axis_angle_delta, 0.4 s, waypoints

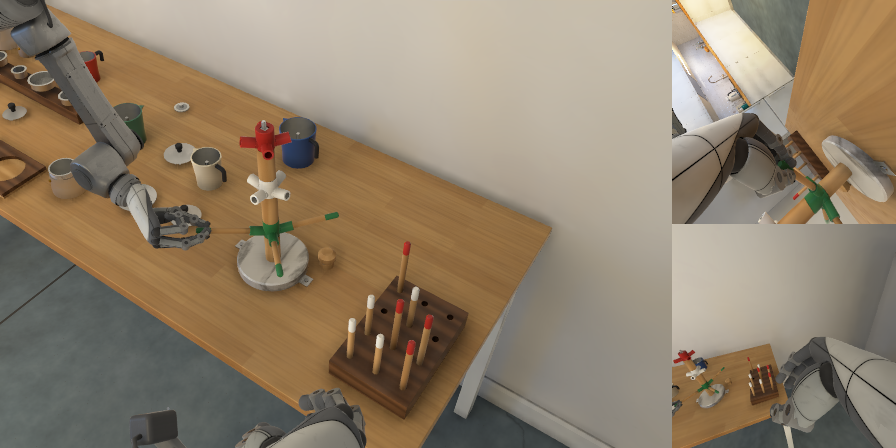R 465 -400 488, 5 64 -77, 100 -9 0, 30, tips 15 28 134, 25 73 136, 7 74 135, -11 43 72. L 555 202 129, 91 -35 -21, 39 89 24, 2, tips 17 -41 134, 27 -57 136, 7 -59 136, -11 -43 62. Base. Camera 364 -648 1026, 35 60 -72, 88 -47 3

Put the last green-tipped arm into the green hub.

right position: 0.0 0.0 0.0
left position: 1.8 -0.2 -0.4; rotation: -0.31 -0.60 -0.74 1.0; gripper: 0.0; thumb: 0.2 -1.1 -0.4; index: -0.2 0.7 -0.2; middle: 0.0 0.6 -0.3; ring: 0.0 0.0 0.0
